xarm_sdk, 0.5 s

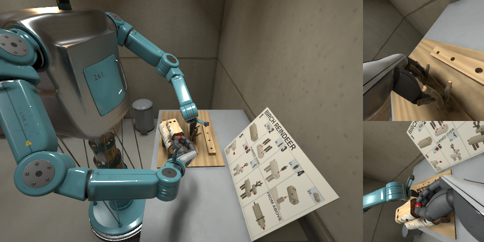R 439 -91 1013, -52 85 0, 74 45 -50, 9, tips 15 34 123, 24 57 124, 7 59 125. L 446 174 850, -5 3 -100, 4 -100 -4, 34, tips 15 -22 124, 24 -71 125, 6 -72 125. Base. Camera 550 -574 1460, -17 79 -59, 97 22 1
right.set_servo_cartesian([439.1, -90.9, 1012.6, -89.9, -59.9, 31.2])
right.set_gripper_position(77)
right.move_thumb(15.3, 34.3, 123.4)
right.move_index(23.6, 56.8, 124.4)
right.move_middle(6.9, 59.2, 124.9)
left.set_servo_cartesian([445.9, 174.4, 850.3, -177.9, 2.6, 2.6])
left.set_gripper_position(303)
left.move_thumb(15.0, -22.0, 124.2)
left.move_index(23.7, -70.8, 125.4)
left.move_middle(6.4, -71.6, 125.1)
base.move(0.0, 0.0, 0.0)

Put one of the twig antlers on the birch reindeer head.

right.set_servo_cartesian([439.2, -90.9, 1012.9, -89.8, -59.9, 31.1])
right.set_gripper_position(0)
right.move_thumb(17.0, 49.3, 118.3)
right.move_index(21.8, 48.8, 121.4)
right.move_middle(6.5, 51.8, 121.6)
left.set_servo_cartesian([446.1, 174.1, 849.1, -178.0, 2.4, 2.5])
left.set_gripper_position(210)
left.move_thumb(15.0, -26.9, 124.2)
left.move_index(23.7, -65.8, 125.4)
left.move_middle(6.4, -66.6, 125.1)
base.move(0.1, -0.1, 0.0)
